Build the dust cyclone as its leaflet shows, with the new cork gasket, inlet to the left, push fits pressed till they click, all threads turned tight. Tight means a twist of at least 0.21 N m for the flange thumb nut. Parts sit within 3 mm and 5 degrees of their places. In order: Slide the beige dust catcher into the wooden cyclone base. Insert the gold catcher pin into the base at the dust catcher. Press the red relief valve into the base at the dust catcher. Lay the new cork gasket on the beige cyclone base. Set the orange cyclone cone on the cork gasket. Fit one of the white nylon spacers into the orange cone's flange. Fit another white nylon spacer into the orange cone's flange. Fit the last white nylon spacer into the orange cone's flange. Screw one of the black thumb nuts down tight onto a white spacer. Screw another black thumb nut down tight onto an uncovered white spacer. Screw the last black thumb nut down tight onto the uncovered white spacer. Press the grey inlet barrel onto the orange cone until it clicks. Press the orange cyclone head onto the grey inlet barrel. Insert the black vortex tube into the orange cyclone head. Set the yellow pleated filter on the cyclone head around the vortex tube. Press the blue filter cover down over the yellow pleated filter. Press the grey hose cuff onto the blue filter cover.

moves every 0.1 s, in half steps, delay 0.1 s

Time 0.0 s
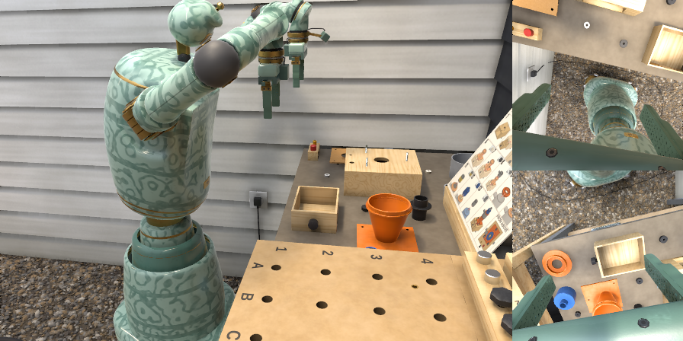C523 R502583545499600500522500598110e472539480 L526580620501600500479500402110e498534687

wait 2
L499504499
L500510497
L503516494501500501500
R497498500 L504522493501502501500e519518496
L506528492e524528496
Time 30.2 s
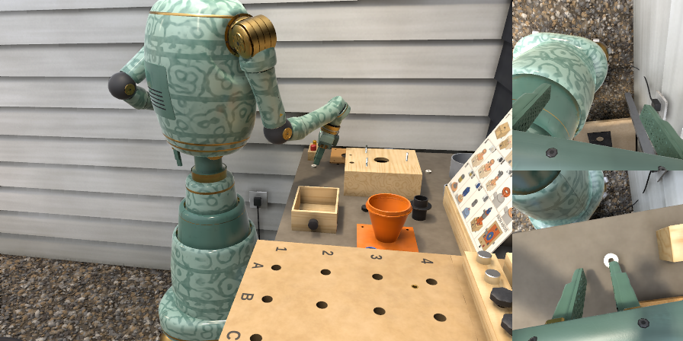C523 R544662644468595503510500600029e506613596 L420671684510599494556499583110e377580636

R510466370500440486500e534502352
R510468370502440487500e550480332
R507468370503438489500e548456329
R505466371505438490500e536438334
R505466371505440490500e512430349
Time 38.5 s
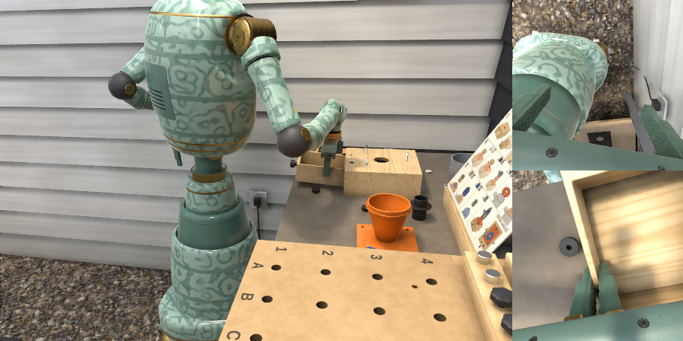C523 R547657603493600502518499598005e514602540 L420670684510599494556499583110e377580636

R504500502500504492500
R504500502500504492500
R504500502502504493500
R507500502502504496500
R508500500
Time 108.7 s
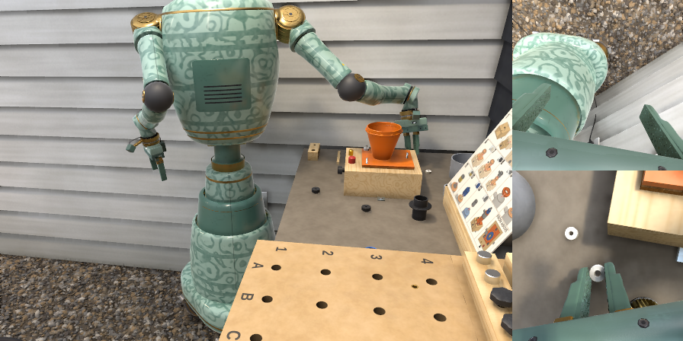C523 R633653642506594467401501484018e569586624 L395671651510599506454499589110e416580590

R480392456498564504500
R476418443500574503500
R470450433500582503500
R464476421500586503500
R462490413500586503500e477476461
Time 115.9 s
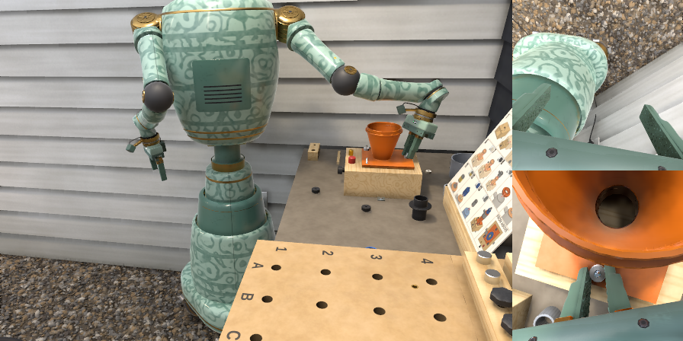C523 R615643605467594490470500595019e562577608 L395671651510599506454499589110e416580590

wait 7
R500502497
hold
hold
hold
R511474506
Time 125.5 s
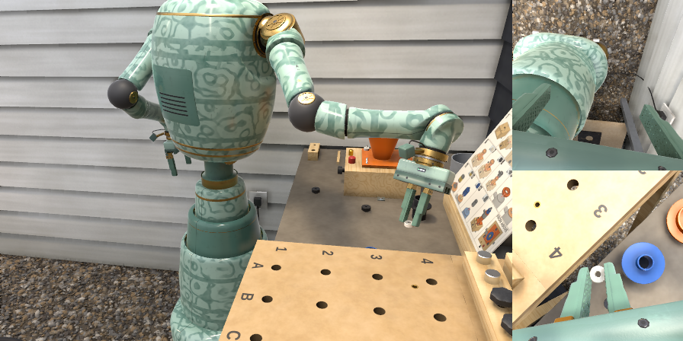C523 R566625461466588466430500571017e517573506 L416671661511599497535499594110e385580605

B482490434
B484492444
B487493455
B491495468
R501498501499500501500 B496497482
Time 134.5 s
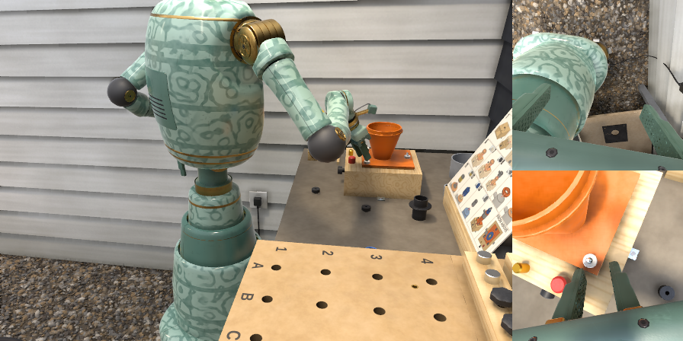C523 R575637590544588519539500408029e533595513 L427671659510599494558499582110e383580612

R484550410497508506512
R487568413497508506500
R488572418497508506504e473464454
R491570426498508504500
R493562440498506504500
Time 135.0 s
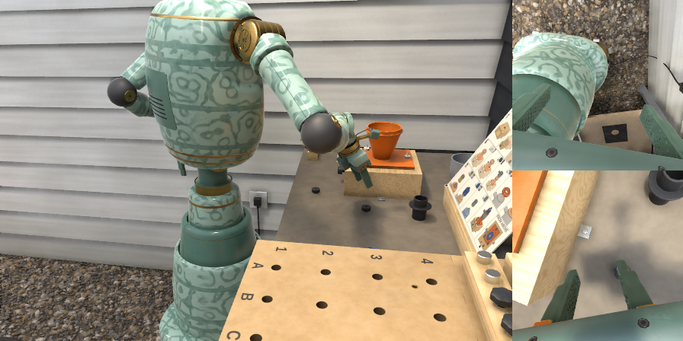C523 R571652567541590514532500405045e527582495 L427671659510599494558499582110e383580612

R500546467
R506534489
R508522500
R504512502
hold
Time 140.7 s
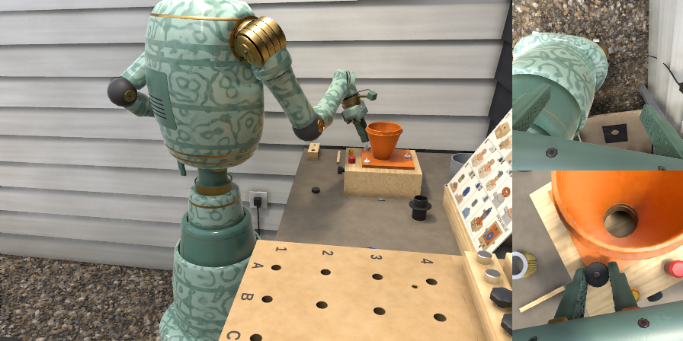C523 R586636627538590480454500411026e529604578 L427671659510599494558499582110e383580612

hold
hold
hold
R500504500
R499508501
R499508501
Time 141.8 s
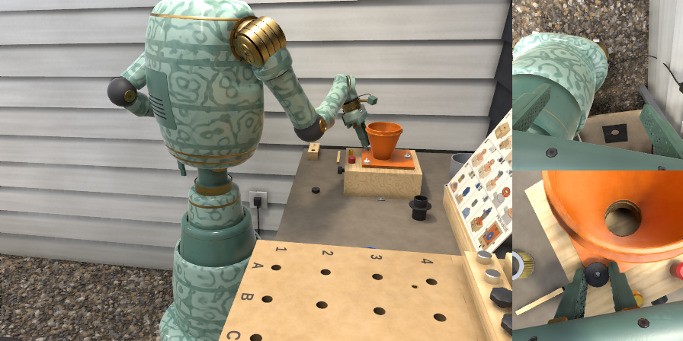C523 R586639627538591481454500411026e530604577 L427671659510599494558499582110e383580612

R500506500
R499506499
R500504500
hold
hold
R499504499500514500500
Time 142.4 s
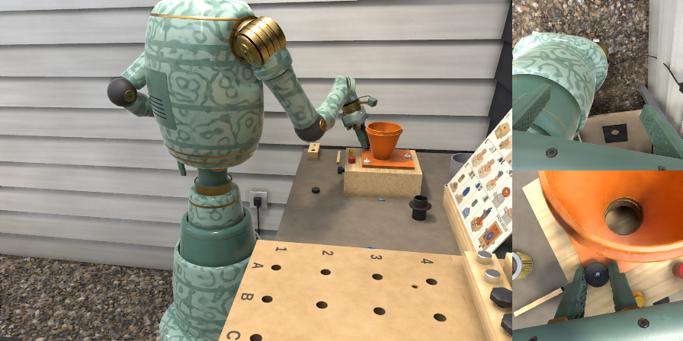C523 R586641627538591481454500411026e530604577 L427671659510599494558499582110e383580612

R499506499500528500500
R499506499499534501500
R499506499499534501500
R499506499501534501500
R499506499501534501500
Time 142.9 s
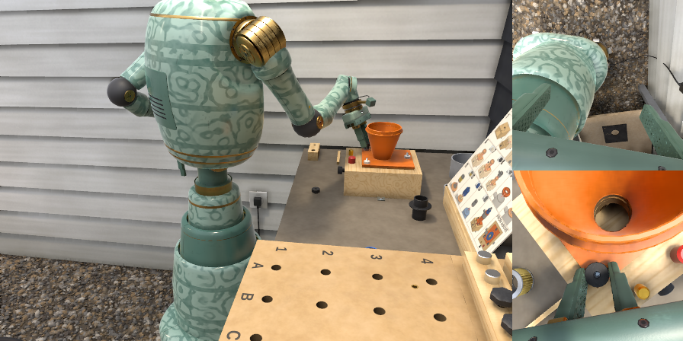C523 R586641627532590472433500426026e528601585 L427671659510599494558499582110e383580612

R499506499500532503500
R499506499500530503510
R499506499500520503500
hold
R499506499
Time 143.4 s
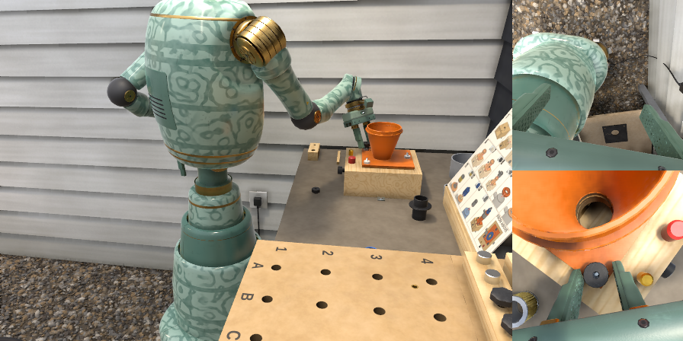C523 R586641627524591465418500443036e528598590 L427671659510599494558499582110e383580612

R502512496
R508510485501500499492
R512502478
R512500492500500500500
R508500509
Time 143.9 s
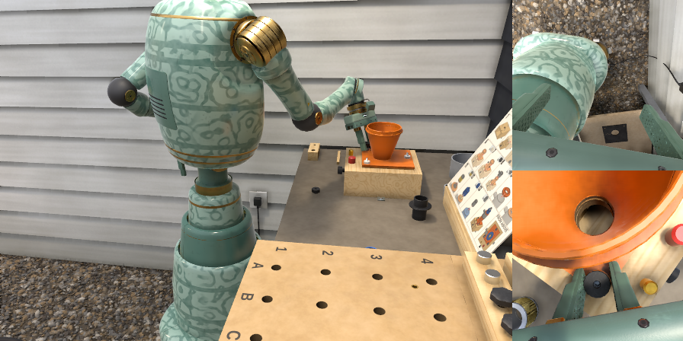C523 R588643624524591466418500443029e529599588 L428671659510599494558499582110e383580612

R496498525
R486498532
R478498529
R480498511
R489498491
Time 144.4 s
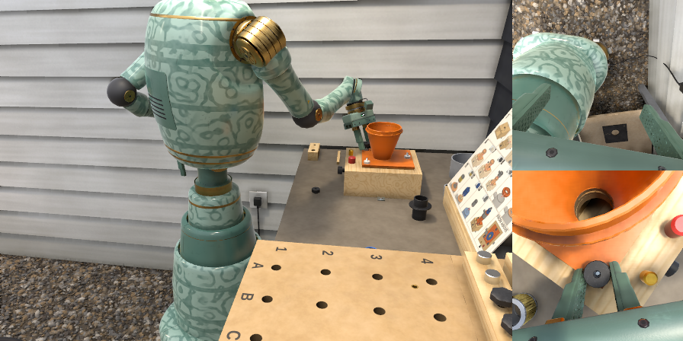C523 R585643629524591465417500444028e527598591 L427671659510599494558499582110e383580612

R502500473
R512500466
R519500471
R517500486
R511498509
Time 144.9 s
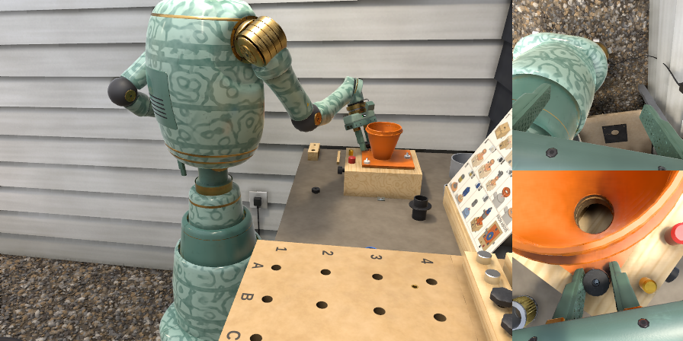C523 R587643625524591466418500443029e528600588 L428671659510599494558499582110e383580612

R496498525
R485498533e502490517
R481498523
R480498511
R489500488
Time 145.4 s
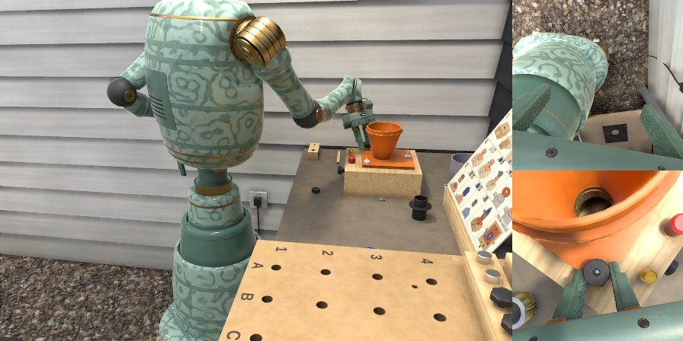C523 R586643628524591465418500443028e529598590 L427671658510599494558499582110e383580612

R501500472
R515500467
R521502470
R516502488
R511500506
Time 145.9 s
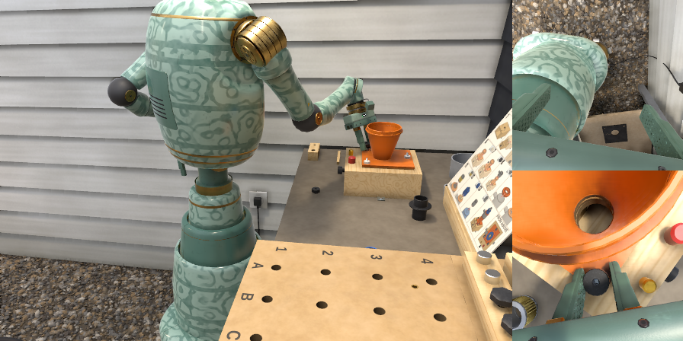C523 R587643625524591466418500443029e529600588 L428671659510599494558499582110e383580612

R498498524
R486498532
R481498523
R480498514
R489500488
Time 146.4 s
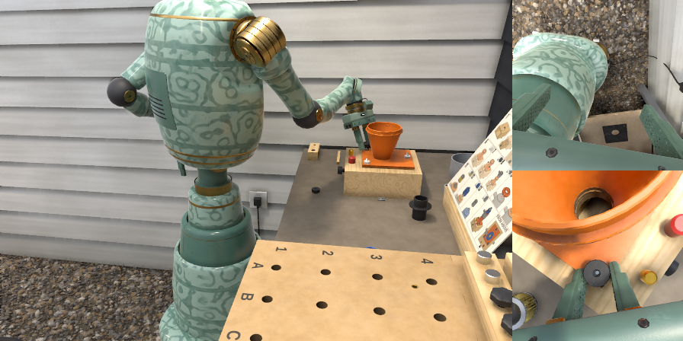C523 R585643629524591465418500443028e528598591 L427671659510599494558499582110e383580612

R501498472
R515500467
R521500467
R516500488
R511500506
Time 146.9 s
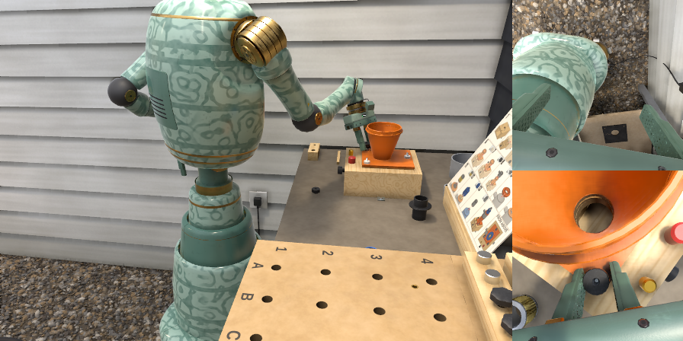C523 R588643624524591466418500443029e529599588 L427671659510599494558499582110e383580612

R496498525
R486498532
R481498526
R481498509
R489498488
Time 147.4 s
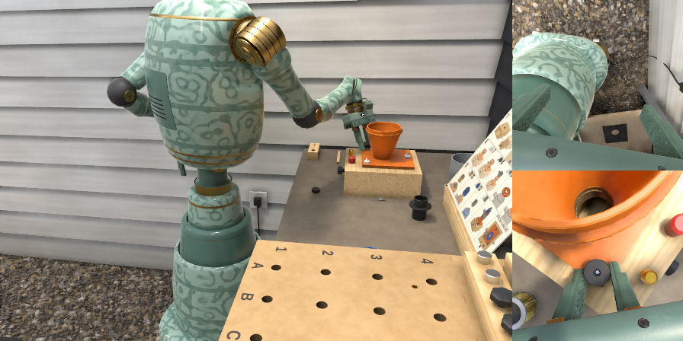C523 R585643629524591465418500443028e528598591 L427671659510599494558499582110e383580612

R502500473
R512500466
R518500469
R517500489
R510500507
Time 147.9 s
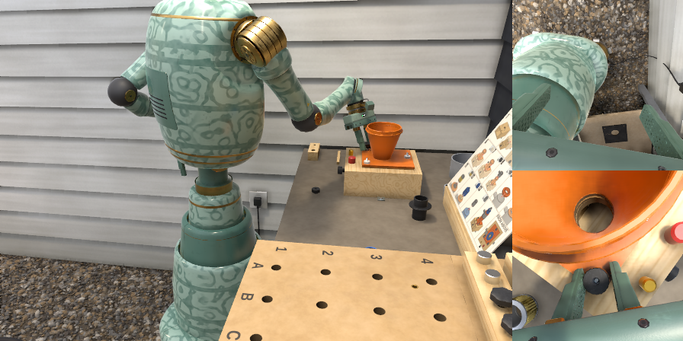C523 R587643625524591466418500443029e528600588 L428671659510599494558499582110e383580612

R498500524
R486500529
R479498528
R480498514
R489498491
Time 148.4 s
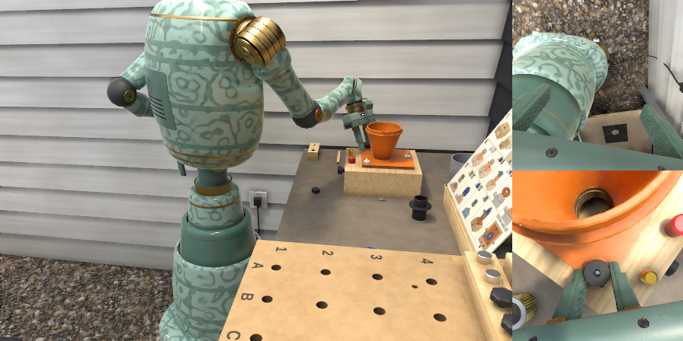C523 R585643629524591465417500444028e528598591 L427671659510599494558499582110e383580612

R501500472
R514500465e509510475
R518500472
R517500486
R511498509
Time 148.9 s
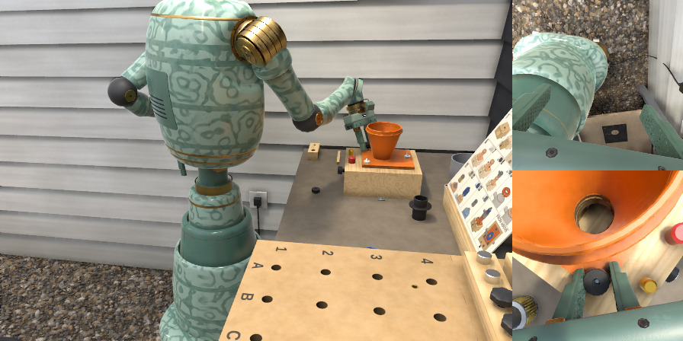C523 R587643625524591466418500443029e529600587 L428671659510599494558499582110e383580612

R498498524
R485498533
R479498528
R478498512
R489498488
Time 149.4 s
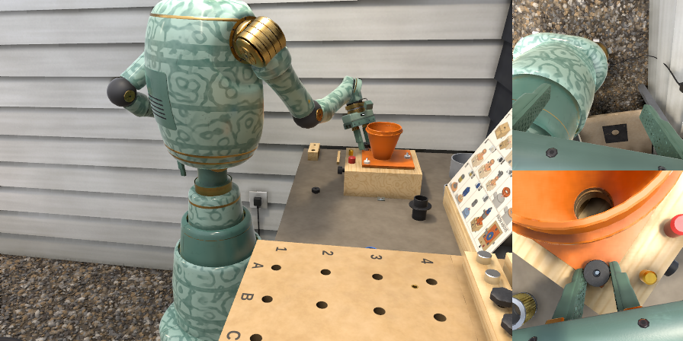C523 R585643629524591465418500443028e528598591 L427671659510599494558499582110e383580612

R504500472
R515500467
R521500470
R516500488
R513500507
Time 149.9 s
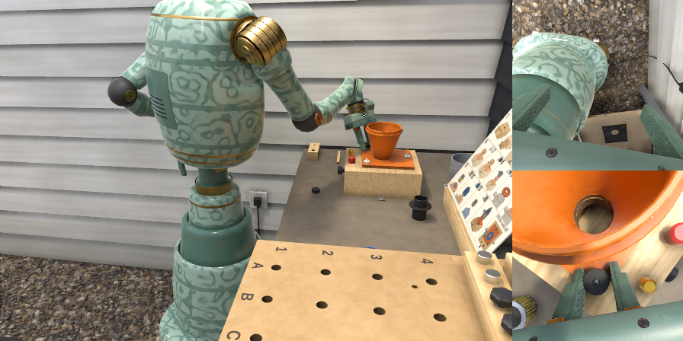C523 R587643625524591466418500443029e529600588 L428671659510599494558499582110e383580612

R496500525
R485500533
R481500526
R480498514
R487500501
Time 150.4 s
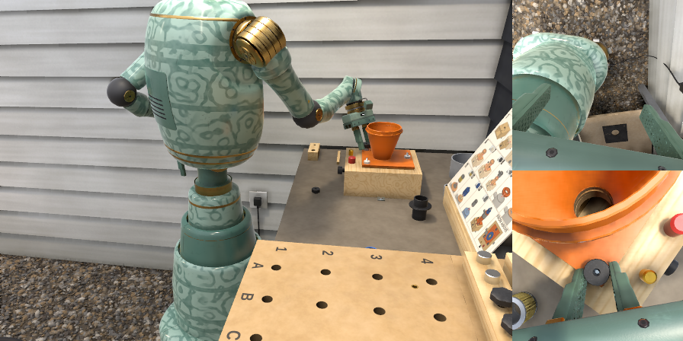C523 R585643629524591465418500443028e528598591 L427671659510599494558499582110e383580612

hold
hold
hold
R501498483
R505498470
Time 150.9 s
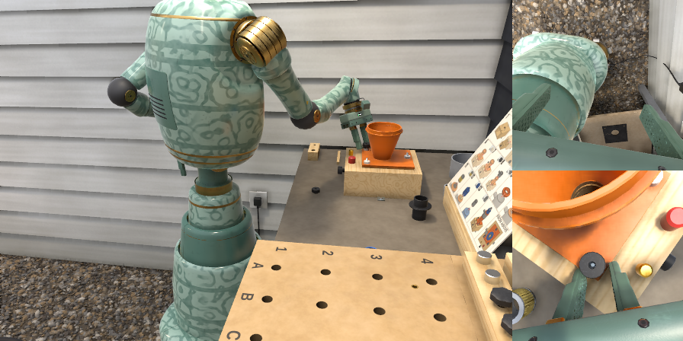C523 R584643629524591466418500443029e527598591 L428671659510599494558499582110e383580612

R515500464
R521502470
R517502486
R510502507
R498500527
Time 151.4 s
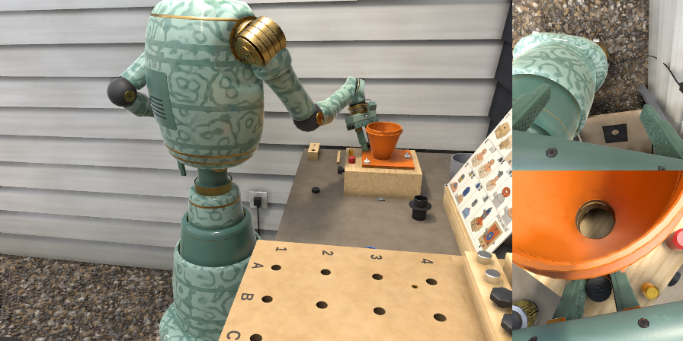C523 R588643624524591465418500443028e529599588 L427671658510599494558499581110e383580612

R485498531
R479498528
R480498511
R489498491
R502498473
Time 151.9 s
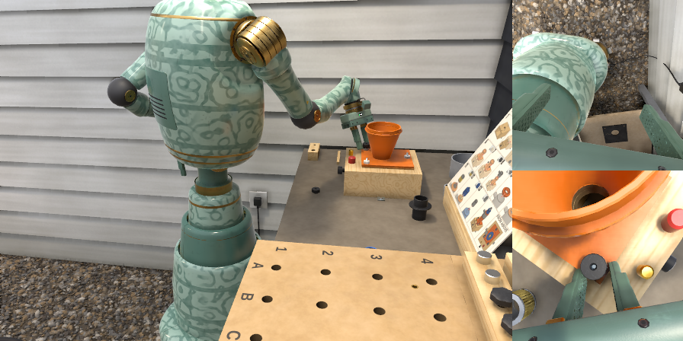C523 R584643629524591465418500443029e528598591 L428671659510599494558499582110e383580612

R514498465
R519500471
R516500488
R511500509
R498500524
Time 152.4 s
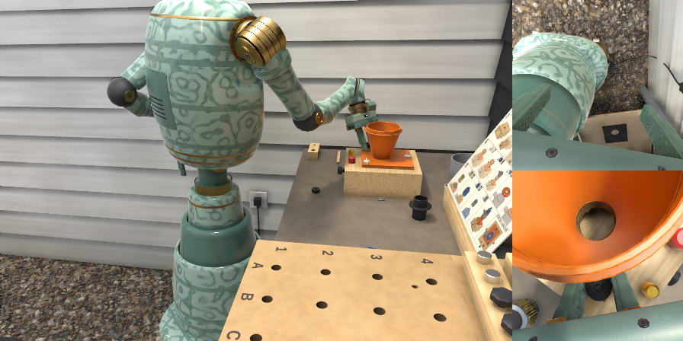C523 R588643624524591465418500443029e529599588 L427671658510599494558499582110e383580612

R486498532e501488516
R481498526e495496510
R480498511
R490498490
R501500472
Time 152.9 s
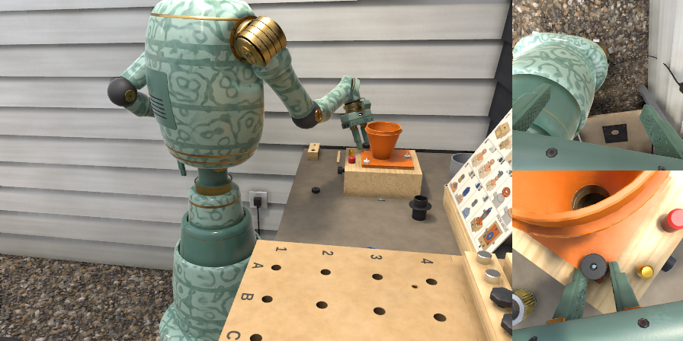C523 R584643628524591466418500443030e528599590 L428671659510599494558499582110e383580612

R514500468
R521500470
R519500488
R511500506
R496500525
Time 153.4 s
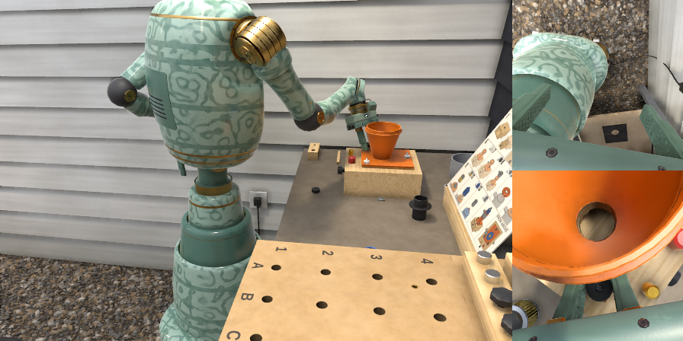C523 R588643624524591465418500443029e530598588 L427671658510599494558499581110e383580612

R486500532
R479498528
R481498509
R489498488
R501500472
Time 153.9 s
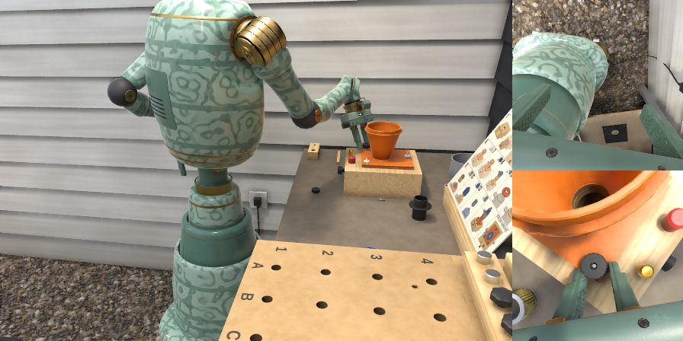C523 R585643629524591466418500443030e528599590 L428671659510599494558499582110e383580612

R514500465
R518500469
R517500486
R511502506
R498500524
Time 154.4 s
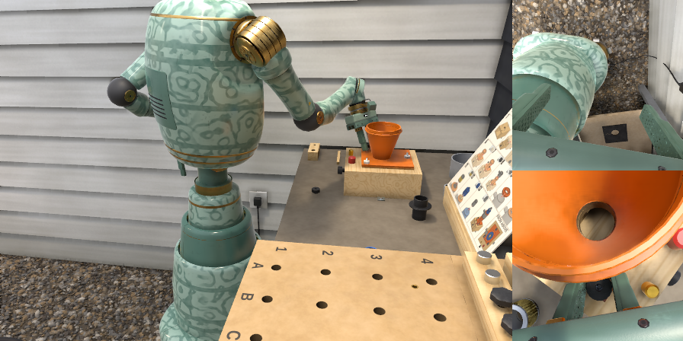C523 R588643624524591465418500443029e530599587 L427671659510599494558499582110e383580612

R485500533
R479500528
R480498514
R488498490
R501498475
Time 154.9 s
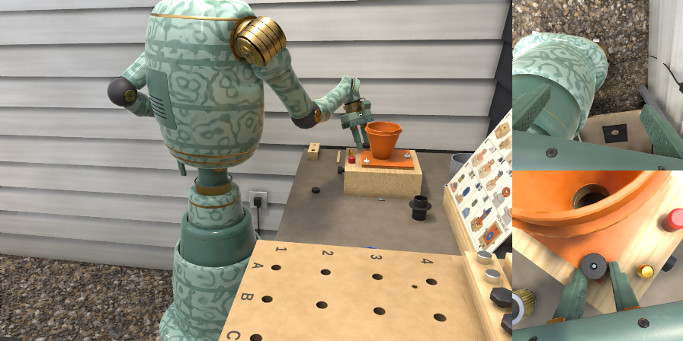C523 R584643629524591465418500443029e528598591 L427671659510599494558499582110e383580612

R509498478
R510500488497500500506
R507502496497486500500
R504500499499472499500
R501500501500464500500
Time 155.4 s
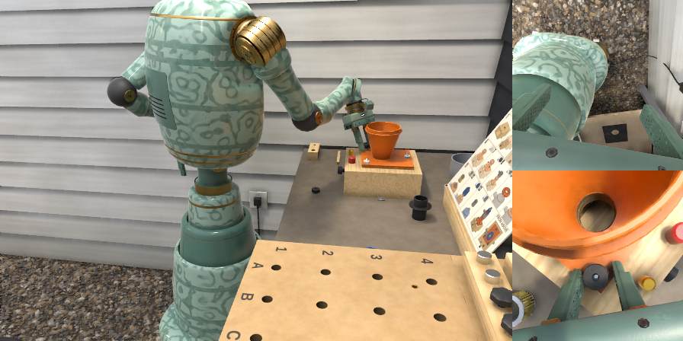C523 R586643626528590468424500435036e528600586 L427671659510599494558499582110e383580612

R501500501500464500500
R501500499500464500500
R500500500500462500500e514512457
R499498501500462500500
R500498500500464500500
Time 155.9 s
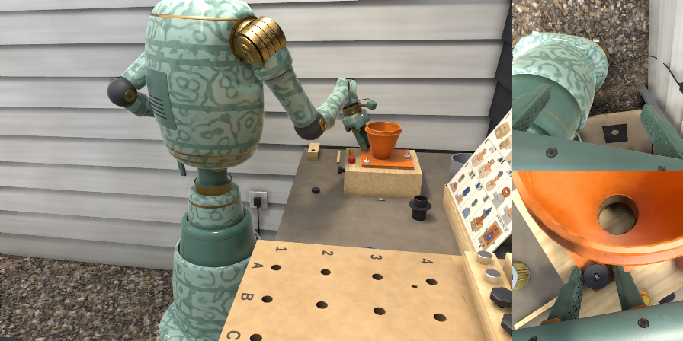C523 R587643627536590478448500414036e530603579 L427671659510599494558499582110e383580612

R500500500500478500500
hold
hold
R500498500500500500464
R500498500
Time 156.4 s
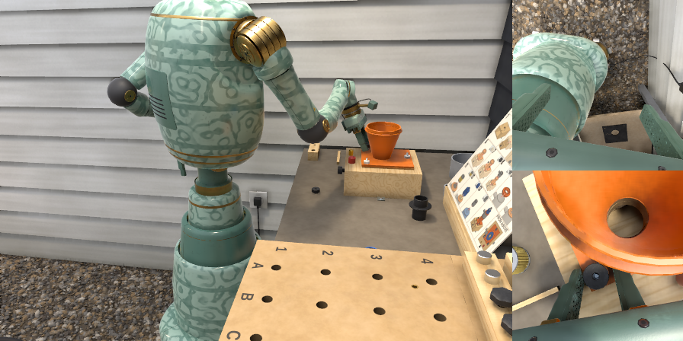C523 R586643627539590482460499408036e532604573 L427671659510599494558499582110e383580612

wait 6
R500498497
hold
hold
R500496497503514500500
R500494497503526500500
R500494497500534500500
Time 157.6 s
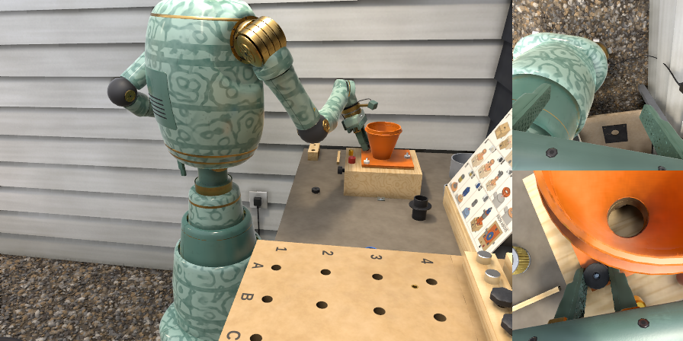C523 R586643627538591482457500409026e532604574 L427671659510599494558499582110e383580612

R500494497500532500500
R500494497500526500500
R500494497500518500500
R500494497500514500500
R499498499500500500500
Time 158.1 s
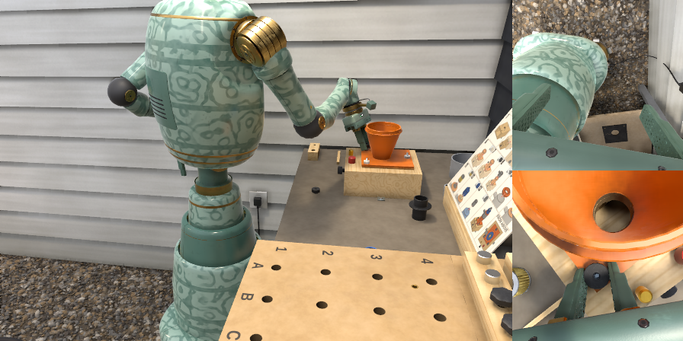C523 R586643627533591474437500422026e529602582 L428671659510599494558499582110e383580612

hold
hold
hold
hold
R499498499500500500500
R499498499499506499500
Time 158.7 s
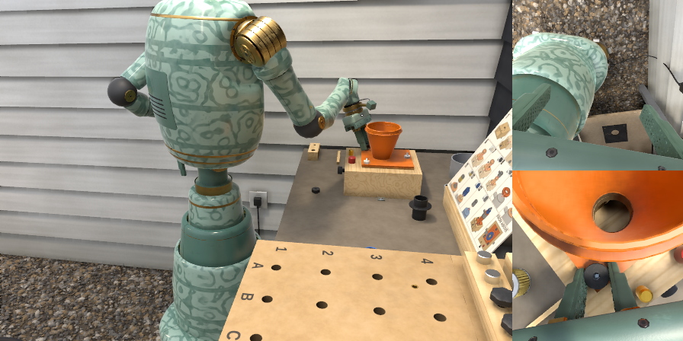C523 R586643627533591474438500422026e530602581 L428671659510599494558499582110e383580612

R499496499499512499500
R499496499500518500500
R499496499500518500500
R497496500500512500500
R497496500500506500512
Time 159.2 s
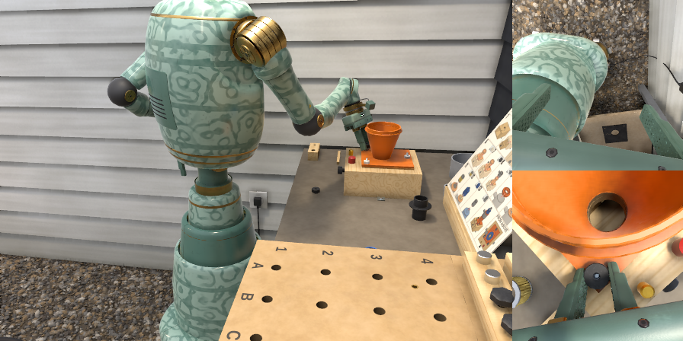C523 R586643627531591471430500428026e529601584 L428671659510599494558499582110e383580612

hold
hold
R499500499
hold
hold
